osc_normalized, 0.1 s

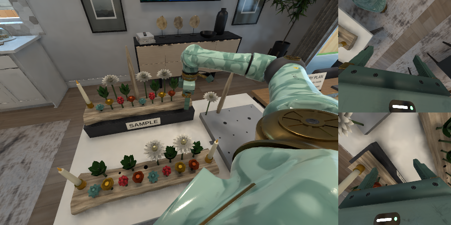R 414 -464 201, 0 1 -100, -64 76 1, 98. L 326 424 309, 0 0 -100, 0 100 0, 110. Base. Head -43 44. Camera 106 -56 605, 52 -49 -70, -68 -73 0

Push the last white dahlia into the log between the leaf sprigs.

[-0.033, -0.145, 0.009, 0.000, 0.000, 0.000, -0.77, 0.000, 0.000, 0.000, 0.000, 0.000, 0.000, -1.00, 0.000, 0.000, 0.000, 0.000, 0.000]
